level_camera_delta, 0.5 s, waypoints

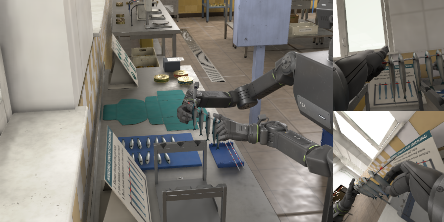R 88 622 1425, 45 2 -89, -89 1 -45, 13, tips 12 27 104, 20 53 105, 6 52 105, -9 36 47, -18 35 43. L 147 612 1263, -74 49 45, 66 66 36, 0, tips 46 -84 65, 19 -39 47, 4 -37 45, -10 -35 39, -24 -38 44. Base. Camera 890, -1 39 92, 100 2 0

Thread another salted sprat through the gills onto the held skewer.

R504501494500500500487t500508498i500496499m499496498r500500500l500500500 L500500500500500500500t500500500i500499500m500499500r500499500l500500500 B500500500
